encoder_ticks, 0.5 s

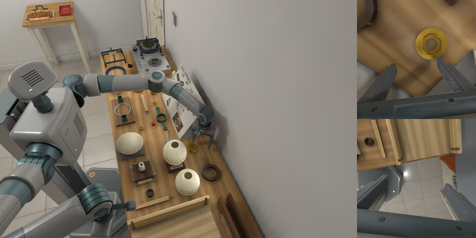R joints -6 118 23 122 -59 88 -142, 409 -428 324, 0 0 -100, 0 -100 0, 128. L joints 87 17 -97 58 92 -81 108, 766 134 42, 0 0 -100, -92 40 0, 92. Torso joints 678. Base. Camera 619 -641 1166, 0 65 -76, 100 2 2
1981,3387,2307,3431,1382,3050,433,128,3043,2239,941,2712,3092,1121,3278,92,678,0,0,2048

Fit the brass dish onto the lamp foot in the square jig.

1980,3387,2307,3430,1382,3050,432,128,3056,2286,915,2882,3091,1140,3728,92,678,0,0,2048
